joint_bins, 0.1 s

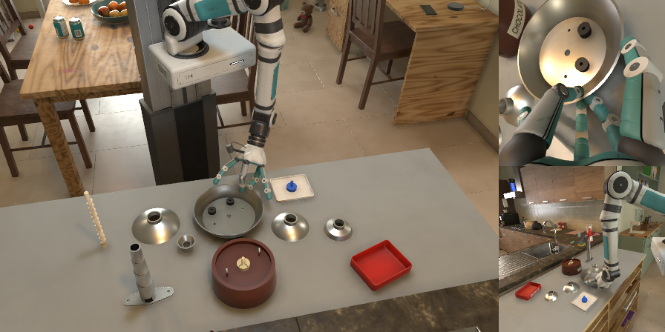R joints -21 57 127 -108 43 2, 462 -21 33, 38 -55 -74, -47 58 -67, 0, tips 0 -8 146, 88 -29 145, 5 6 147, -6 6 146, -100 -33 140. Torso joints 839. Base. Camera 1387 -552 1096, -64 38 -67, 52 86 0

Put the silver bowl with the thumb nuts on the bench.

128 128 128 128 128 128 62 128 128 128 128 128 128 128 128 128 128 128 128 128 128 128 128 128 128 128
